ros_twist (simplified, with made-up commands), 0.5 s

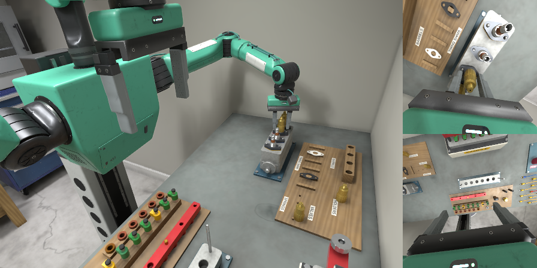R 465 -187 474, 0 0 -100, 0 -100 0, 110. L 522 420 143, 0 0 -100, -95 -32 0, 38. Base. Camera 674 -411 592, -47 73 -50, 87 49 -9

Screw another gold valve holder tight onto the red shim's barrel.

right_twist: {linear: {x: 0.000, y: 0.000, z: 0.000}, angular: {x: 0.00, y: 0.00, z: 0.00}}
right_gripper: {position: 0.110}
left_twist: {linear: {x: 0.000, y: -0.001, z: 0.000}, angular: {x: -0.02, y: 0.00, z: 2.06}}
left_gripper: {position: 0.038}
cmd_vel: {linear: {x: 0.000, y: 0.000}, angular: {z: 0.000}}
